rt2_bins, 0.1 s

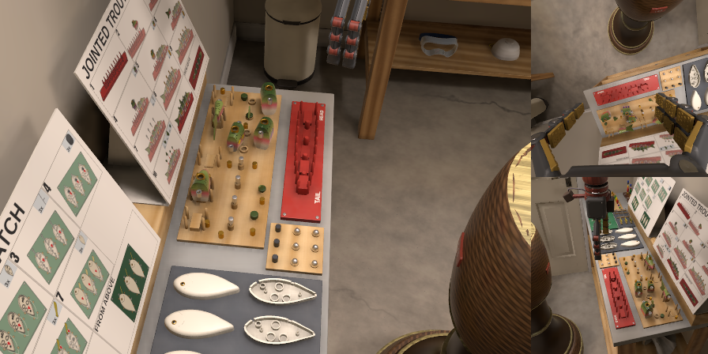R 470 -182 286, 0 0 -100, 6 100 0, 132. Base. Camera 396 633 852, 17 -63 -76, -96 -28 2

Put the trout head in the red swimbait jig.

0 139 138 122 128 127 111 77 128 128 128
